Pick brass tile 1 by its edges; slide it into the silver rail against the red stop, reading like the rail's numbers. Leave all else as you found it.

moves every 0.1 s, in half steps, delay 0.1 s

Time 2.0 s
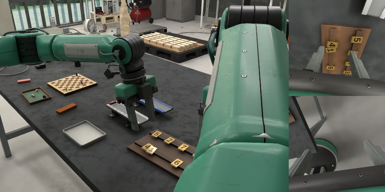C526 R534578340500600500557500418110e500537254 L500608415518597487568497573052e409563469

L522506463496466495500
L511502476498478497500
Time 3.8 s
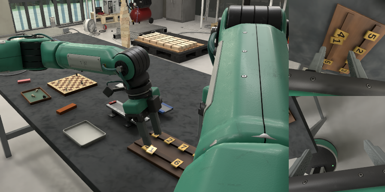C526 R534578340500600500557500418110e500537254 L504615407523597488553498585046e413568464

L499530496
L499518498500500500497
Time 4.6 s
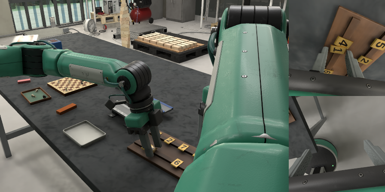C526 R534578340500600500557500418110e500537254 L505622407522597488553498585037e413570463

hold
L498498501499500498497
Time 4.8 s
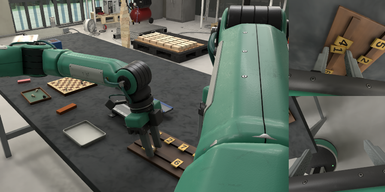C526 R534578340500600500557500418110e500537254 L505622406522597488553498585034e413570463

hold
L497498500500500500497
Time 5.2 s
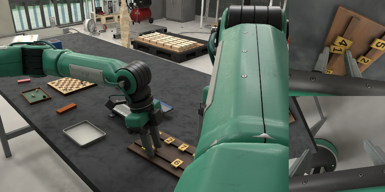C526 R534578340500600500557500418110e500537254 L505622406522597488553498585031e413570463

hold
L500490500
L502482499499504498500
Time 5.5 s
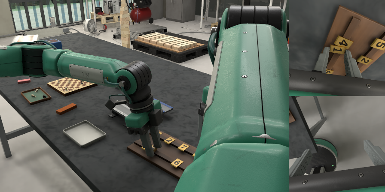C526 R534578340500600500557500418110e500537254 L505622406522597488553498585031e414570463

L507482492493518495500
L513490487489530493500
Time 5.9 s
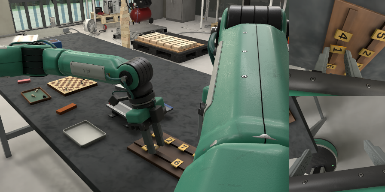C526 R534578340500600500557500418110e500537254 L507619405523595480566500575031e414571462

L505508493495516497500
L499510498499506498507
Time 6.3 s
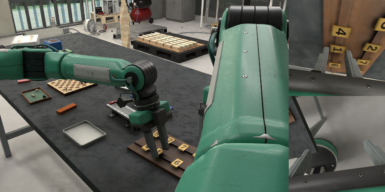C526 R534578340500600500557500418110e500537254 L509621403523594474573501568038e414573462

L498488501
L498480501
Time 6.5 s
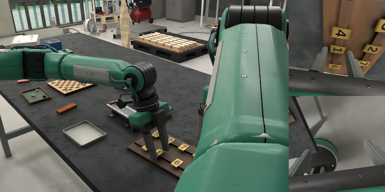C526 R534578340500600500557500418110e500537254 L509621403523594475573501568038e414573462

L496478501504512499500
L494482499512526499500
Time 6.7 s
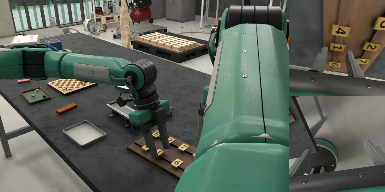C526 R534578340500600500557500418110e500537254 L509619403523594475574500567038e414572462

L493488501517540499500
L493494501521548501500
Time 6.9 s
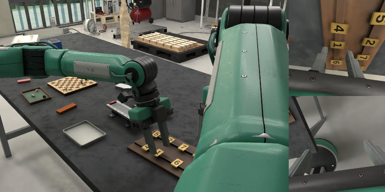C526 R534578340500600500557500418110e500537254 L508618403520595477582496558038e416569461

L494494502523552500500
L495494504524554499500
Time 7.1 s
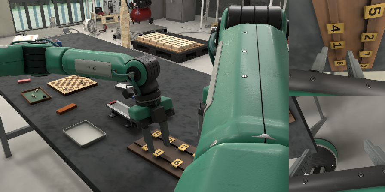C526 R534578340500600500557500418110e500537254 L508617403516597481591493540038e418567459

L495496504524554499500
L494494502524552499500
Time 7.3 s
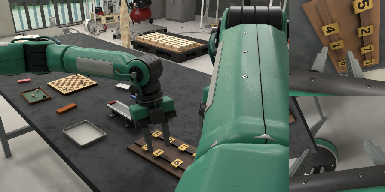C526 R534578340500600500557500418110e500537254 L508617404514598487597489520038e419564457

L494496502524552499500
L495494504524554499500
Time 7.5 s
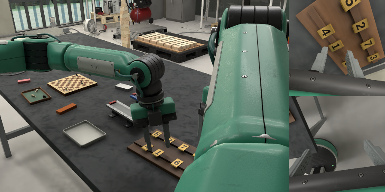C526 R534578340500600500557500418110e500537254 L507617404512599494599487499038e421562456

L495494504523554500500
L497494502523552500500
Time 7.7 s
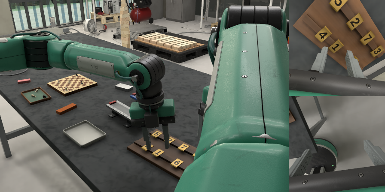C526 R534578340500600500557500418110e500537254 L507616404512599500597488478038e422559455

L497494502524552499500
L497496502524552499500
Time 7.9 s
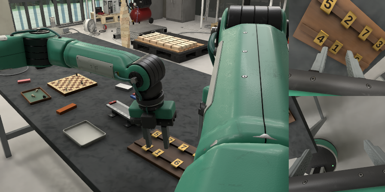C526 R534578340500600500557500418110e500537254 L507616405513599506590491458038e422557454

L497494502520546500500
L497496502517538499500
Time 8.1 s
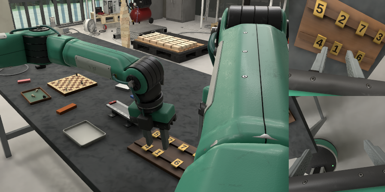C526 R534578340500600500557500418110e500537254 L507616405515598512580495441038e423555453

L498496501513526500500
L498496501507516499500
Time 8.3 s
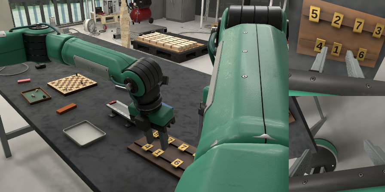C526 R534578340500600500557500418110e500537254 L507616405518597516572498430038e423554453

hold
hold
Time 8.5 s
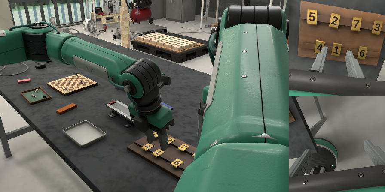C526 R534578340500600500557500418110e500537254 L507615405518597517568500427038e423553453

L497498500500500500500
hold
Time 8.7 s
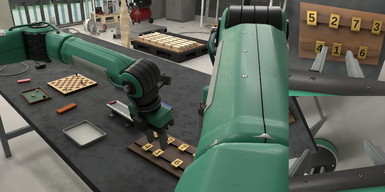C526 R534578340500600500557500418110e500537254 L507615405518597517568500427038e423553453

L497500500500500500497
L498508501
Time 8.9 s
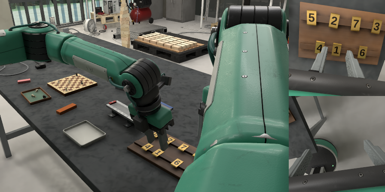C526 R534578340500600500557500418110e500537254 L507615405518597517568500427037e423553453

L501518502
L501524502500500500497
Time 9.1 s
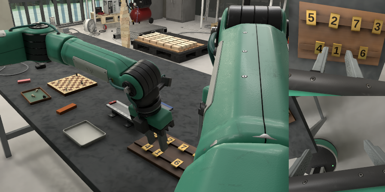C526 R534578340500600500557500418110e500537254 L508617405518597517568500427035e423555452

L498524501
L498518501500500500497
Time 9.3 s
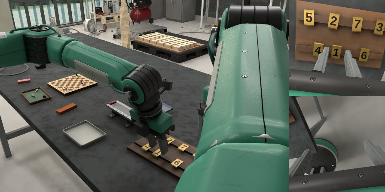C526 R534578340500600500557500418110e500537254 L508620405518597517568500427032e423556452

L498510501
L497502500500500500497
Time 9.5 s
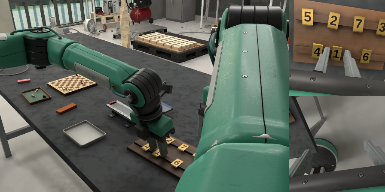C526 R534578340500600500557500418110e500537254 L508621405518597517568500427029e424557452

hold
L497502500500500500497
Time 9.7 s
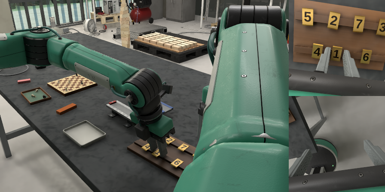C526 R534578340500600500557500418110e500537254 L508622405518597517568500427026e424557452

hold
L497502500500500500497
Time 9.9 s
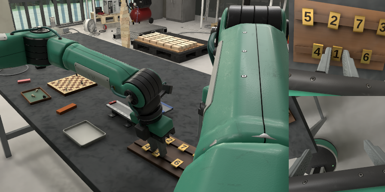C526 R534578340500600500557500418110e500537254 L508622405518597517568500427023e424557452

hold
L497502500498500501497
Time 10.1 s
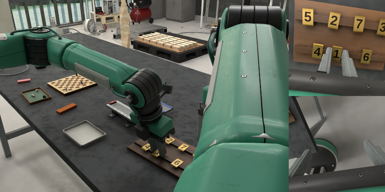C526 R534578340500600500557500418110e500537254 L508622405518597517568500427021e424557452

hold
hold
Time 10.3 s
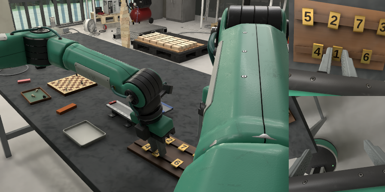C526 R534578340500600500557500418110e500537254 L508622405517597517568500427020e424557452

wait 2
L497492500
L498480501
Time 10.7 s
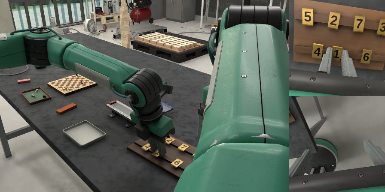C526 R534578340500600500557500418110e500537254 L508621405517597517568501427019e424557452

L497462510
L492454522500504497500
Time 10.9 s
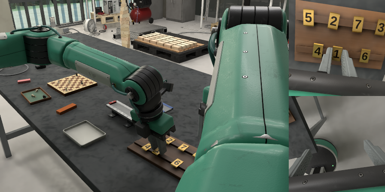C526 R534578340500600500557500418110e500537254 L508618406517597517568501427019e423555452

L486464550500510497500
L483482575500514500500
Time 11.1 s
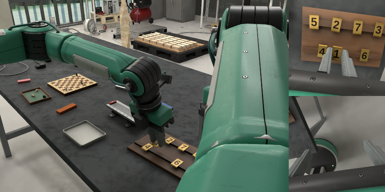C526 R534578340500600500557500418110e500537254 L507614411519597516566500424019e420552457

L481494589500514500500
L481496589502514499500
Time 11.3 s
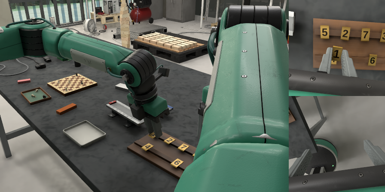C526 R534578340500600500557500418110e500537254 L505613420520597515561500421019e416552463

L482496580502514499500
L485494568500512500500
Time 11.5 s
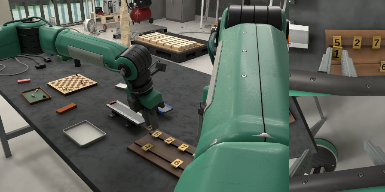C526 R534578340500600500557500418110e500537254 L503613429521597515557500418019e411552468

L488496550500508500500
L491498530502506499500
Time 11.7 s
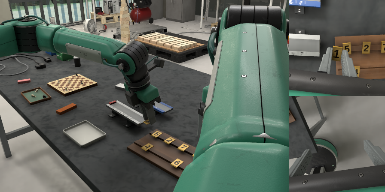C526 R534578340500600500557500418110e500537254 L502613435521597514554500416019e408552471

L494498512
hold
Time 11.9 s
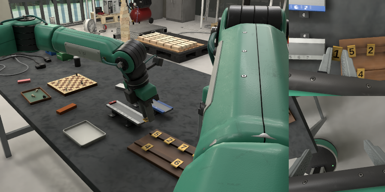C526 R534578340500600500557500418110e500537254 L502613437522597514553500415019e407552472

hold
hold
L494506505498500501500
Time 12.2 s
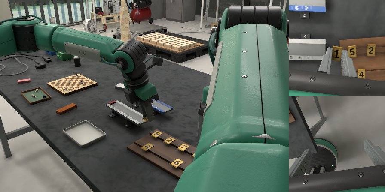C526 R534578340500600500557500418110e500537254 L502613437522597514553500415019e407552472

L492514509
L491520512498500501500
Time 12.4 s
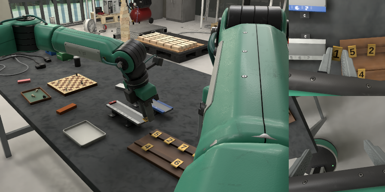C526 R534578340500600500557500418110e500537254 L502614437521597513553500415019e406553472

L492522509498500501500
L494518505498500501500
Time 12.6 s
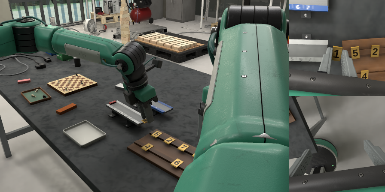C526 R534578340500600500557500418110e500537254 L501616439521597513553500415019e406554473

L495512504
hold
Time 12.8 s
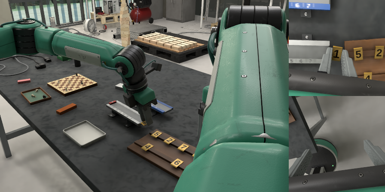C526 R534578340500600500557500418110e500537254 L501618439520597512553500415019e405555473

hold
L497502500
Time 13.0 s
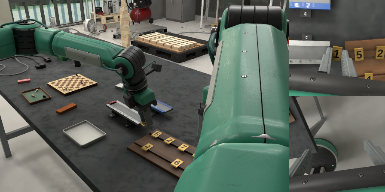C526 R534578340500600500557500418110e500537254 L501618439520597513553500415019e405555473

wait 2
L497500502
L497498505
L493498508
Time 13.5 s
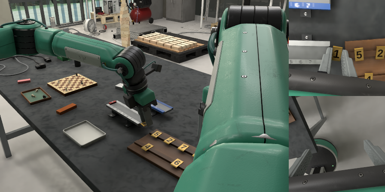C526 R534578340500600500557500418110e500537254 L500618439520597513553500415019e405555473

L492498506
L492498503500498500500
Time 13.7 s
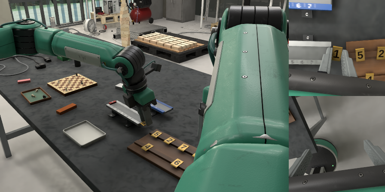C526 R534578340500600500557500418110e500537254 L500618440520597513553500415019e405555474

L494498502500494500500
L495498504500488500500
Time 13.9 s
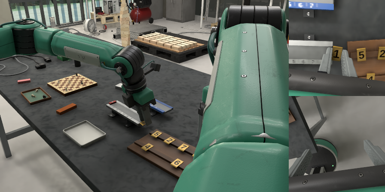C526 R534578340500600500557500418110e500537254 L500618440520597513555500416019e405555474

L495498504500482500500
L494498505500484500500
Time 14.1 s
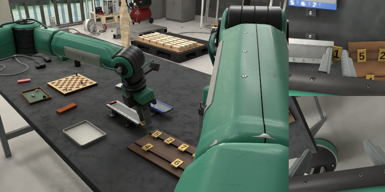C526 R534578340500600500557500418110e500537254 L499618441519597514560500420019e405555474

L494498505500488500500
L495498504
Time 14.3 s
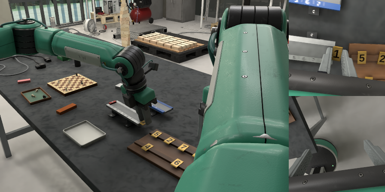C526 R534578340500600500557500418110e500537254 L499618441518597515564500423020e405555474

hold
hold
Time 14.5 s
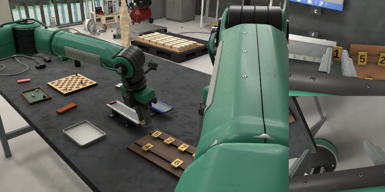C526 R534578340500600500557500418110e500537254 L499618441518597515564500423019e405555474

hold
L492498506
L486498514
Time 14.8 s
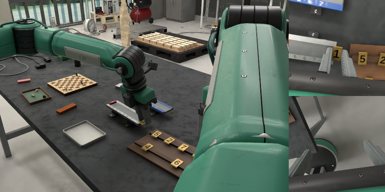C526 R534578340500600500557500418110e500537254 L499618442518597515564500423020e405555474

L482500519
L484500518
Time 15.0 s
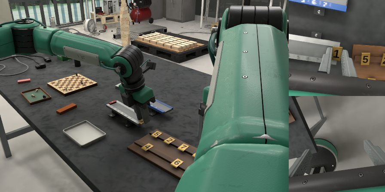C526 R534578340500600500557500418110e500537254 L497618444518597515564500423020e403555475

L484500515
L486500514500500500510
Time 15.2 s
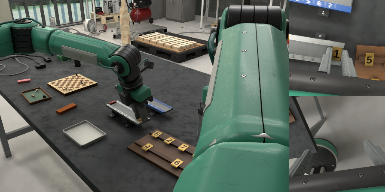C526 R534578340500600500557500418110e500537254 L496618445518597515564500423020e401555477

L490500510
hold
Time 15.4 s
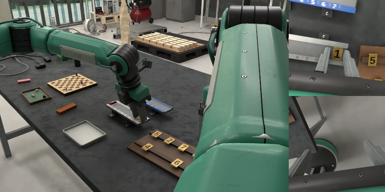C526 R534578340500600500557500418110e500537254 L495618447518597515564500423030e400555477

hold
hold
L499500506501498502500
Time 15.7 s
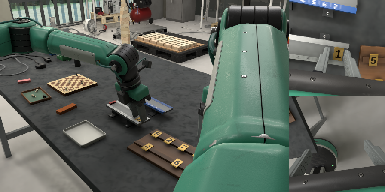C526 R534578340500600500557500418110e500537254 L495618447518597515564500423030e400555478

L500498510504498502500
L491500517504498502500
